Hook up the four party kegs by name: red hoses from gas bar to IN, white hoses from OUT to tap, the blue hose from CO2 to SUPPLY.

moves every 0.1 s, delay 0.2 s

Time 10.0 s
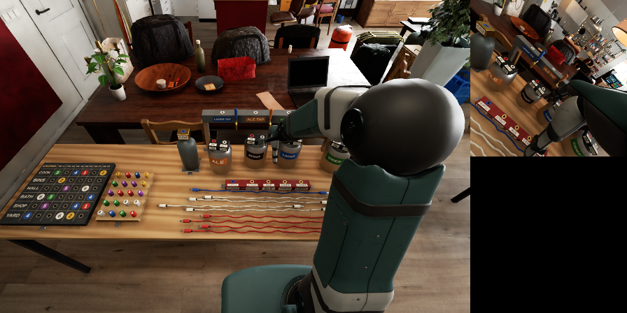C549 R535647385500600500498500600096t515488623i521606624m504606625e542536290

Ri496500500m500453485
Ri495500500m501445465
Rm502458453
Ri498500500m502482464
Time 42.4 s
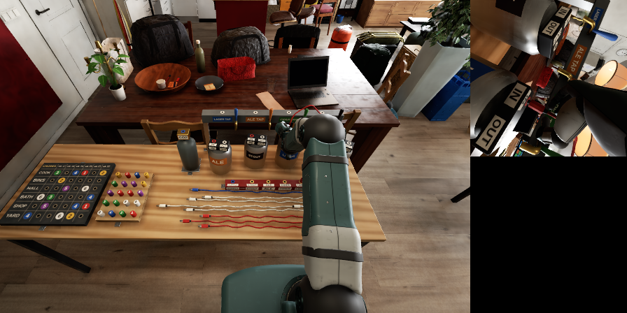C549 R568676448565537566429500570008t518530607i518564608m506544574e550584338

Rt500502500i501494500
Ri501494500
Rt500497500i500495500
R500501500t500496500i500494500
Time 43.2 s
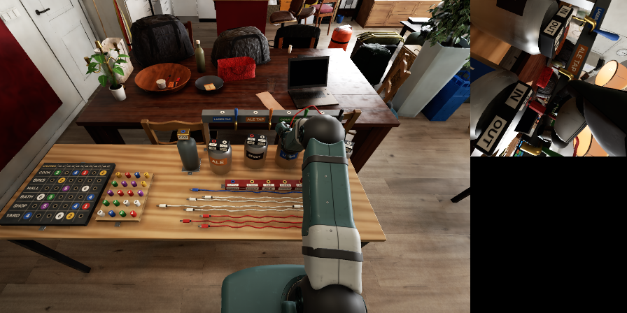C549 R568676449565537566429500570000t518534606i519553608m506544574e550585339

R500504499m500500497
R501508499m500500497
R501512499499500500500t503523485i505478483m500500497
R502517498m500500497
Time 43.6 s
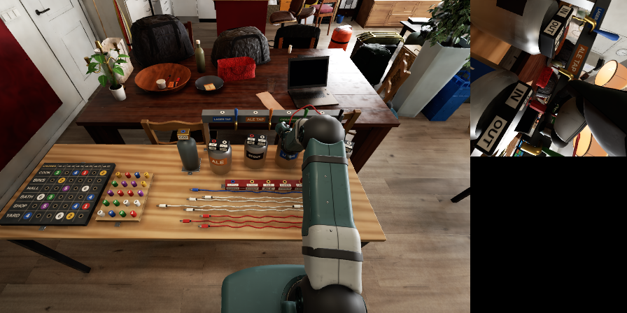C549 R568677449565536566429499570000t518538604i519553607m506544569e550586339

R503523498m500500497
R502525497m500500497
R501520497498500500500m500500497
R499515496
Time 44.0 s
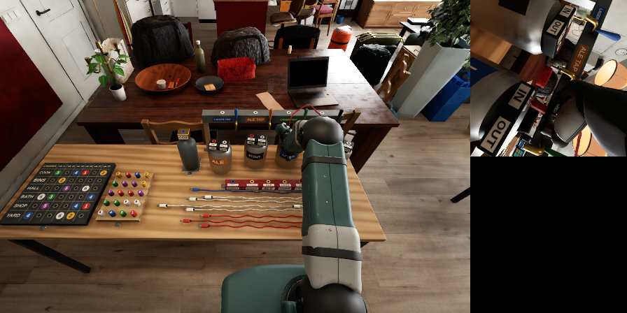C549 R569679450565536566429498571000t517538604i519554607m507544566e551588341

R497509498
R496507498i506477482m500501499
R496507498
hold
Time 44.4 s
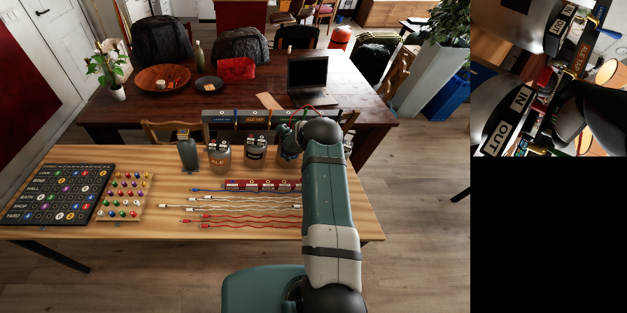C549 R569678449565538566429499571000t516538605i519553608m507544564e550587340

hold
hold
R500502499t505522486i506478483
R501498500t503513493i503488490m500499503
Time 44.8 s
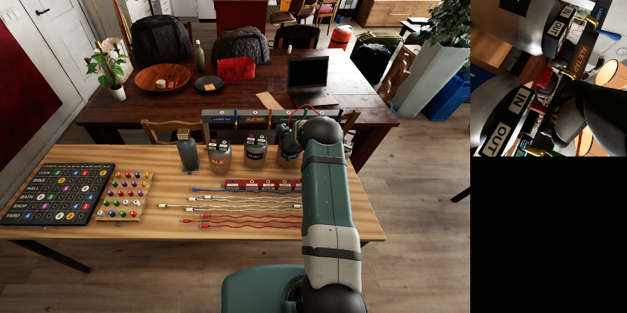C549 R568678449565537566429499570000t516538605i519553608m507545563e550587340

R501497500t502500500i500503498m500499504
Rt501492502i499511500m500500507
Rt501491502i498512500m500500505
Rt501493500
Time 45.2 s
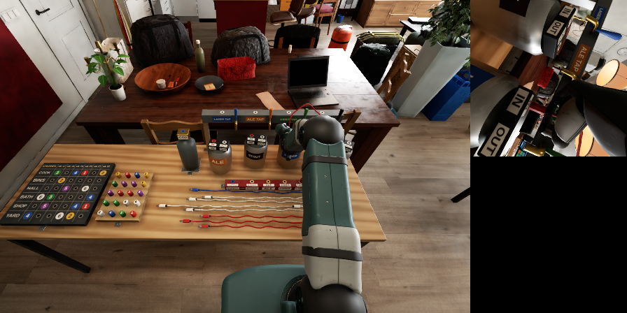C549 R569678449565538566429500571000t517536606i519555607m507544566e550586339

Ri500503500m500499505
hold
Rt500498499i500502500
R499498495t499499499
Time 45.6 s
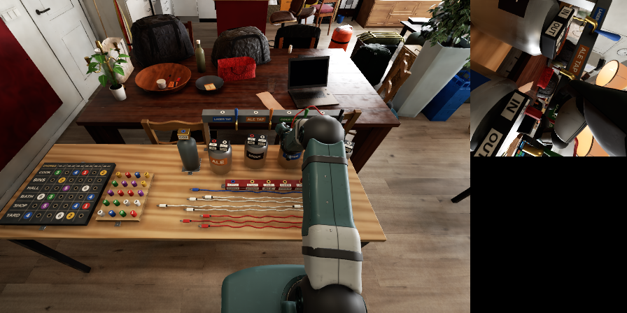C549 R569677449565538566429500571012t518527607i518565608m507543573e550586339

R495497489t499500500
R491495476500500503500
R489494462499501507500
R490492452498503512500
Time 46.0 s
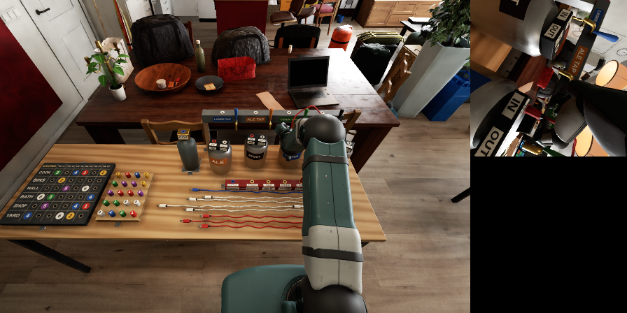C549 R567676445565538566429500570014t517526606i517567608m507543574e550582337

R492493447497505515500
R493494445497506517500
R494495445497507517500
R495495445496507517500
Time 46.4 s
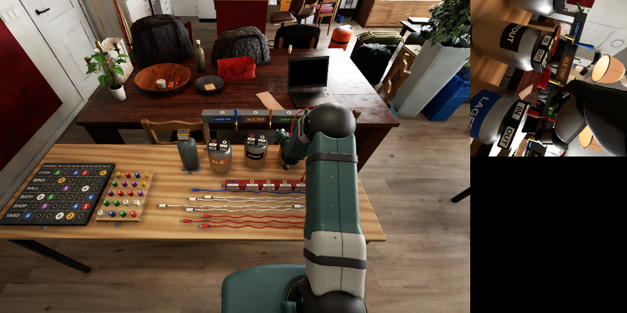C549 R563674425560551562433490574014t517526607i517567608m507543574e548568330

R495496445496508517500
R492497446496508517500
R489500447496508518500
R483503451496507518500
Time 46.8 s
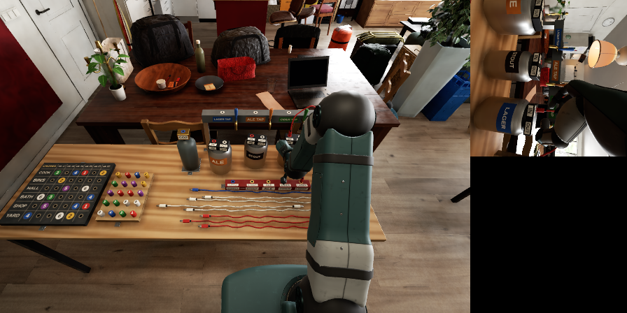C549 R560673402552567553445478581014t517526607i517567608m507543574e548557321

R477507455496506518500
R469512461496504518500
R464516467495503519500
R459520473495502518500
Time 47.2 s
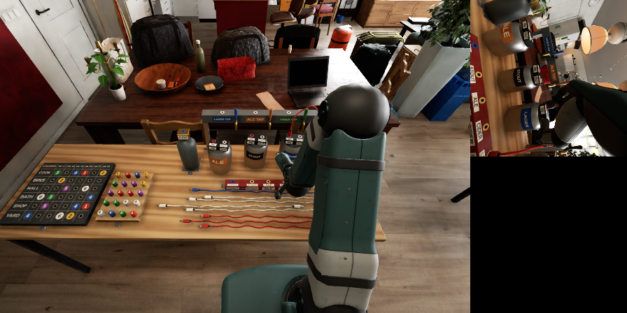C549 R551675382537581545460470587014t517526607i517567608m507543574e545552316

R456522478495500517500
R453523481494499516500
R453523481494499516500
R453524481493499515500
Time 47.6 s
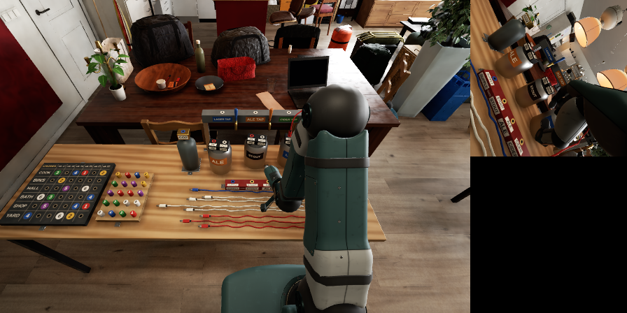C549 R533683371516591538469468589014t517526607i517567608m507543574e537556320

R453524482493499515500
R452523482492499514500
R452523481492499514500
R452524481491499513500
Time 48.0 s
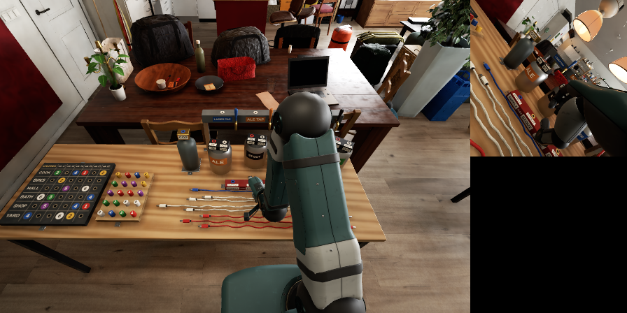C549 R514693363495595529475470592014t517526607i517567608m507543574e525564325

R452524482491499513500
R453524482490499512500
R453524481490500512500
R453523481489500511500
